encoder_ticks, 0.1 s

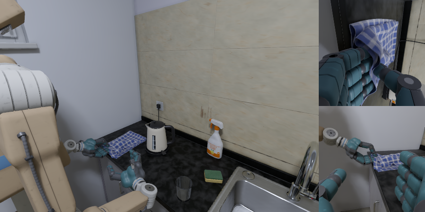R joints -7 8 75 102 -76 -22, 381 -65 926, 31 95 -4, 95 -31 -1, 109, tips 0 -69 181, 43 66 184, 14 66 184, -14 66 184, -43 66 184. L joints -14 4 88 46 -17 134, 495 263 840, 87 -12 -48, 47 -6 88, 0, tips 0 14 181, 43 -7 184, 14 -7 184, -14 -7 184, -43 -7 184. Torso joints 694. Camera -59 -652 1515, 76 55 -34, 58 -81 -3
1966,2136,2903,3206,1180,1802,109,0,-69,181,43,66,184,14,66,184,-14,66,184,-43,66,184,1884,2098,3046,2572,1856,3577,0,0,14,181,43,-7,184,14,-7,184,-14,-7,184,-43,-7,184,694

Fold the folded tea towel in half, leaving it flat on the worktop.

1966,2136,2903,3206,1180,1802,110,0,-69,180,43,67,184,14,67,184,-14,67,184,-43,66,183,1897,2093,3069,2396,1786,3745,0,0,-15,165,43,7,178,14,7,178,-14,7,178,-43,7,178,694
